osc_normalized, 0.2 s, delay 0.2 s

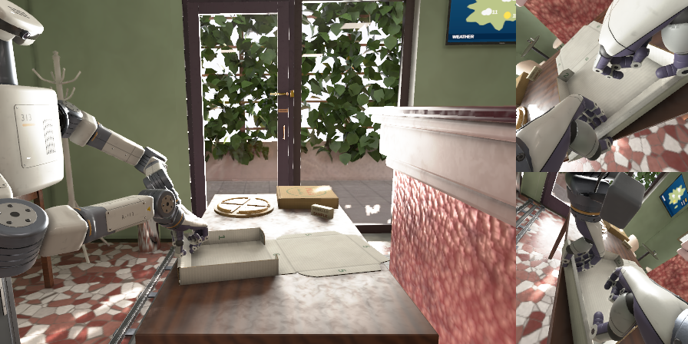R 515 15 885, 9 15 -99, 47 87 17, 28, tips 16 17 107, 16 77 108, 6 44 74, -9 40 66, -21 39 60. L 472 121 849, -16 -3 -99, -98 -15 16, 28, tips 15 -25 124, 21 -68 125, 4 -69 125, -12 -65 122, -28 -67 109. Base. Camera 718 -921 1282, -1 98 -18, 100 1 -1

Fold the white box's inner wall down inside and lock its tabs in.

[0.000, 0.000, 0.000, 0.000, 0.000, 0.000, 0.41, 0.000, 0.000, 0.000, 0.000, 0.000, 0.000, 0.000, 0.000, 0.000, 0.000, 0.000, 0.000, 0.000, 0.000, 0.000, -0.007, 0.000, 0.000, 0.000, 0.000, 0.000, 0.81, -0.001, -0.017, -0.007, -0.006, 0.011, 0.000, 0.000, 0.004, -0.006, 0.000, 0.000, 0.000, 0.000, 0.009, 0.000, 0.000, 0.000, 0.000]
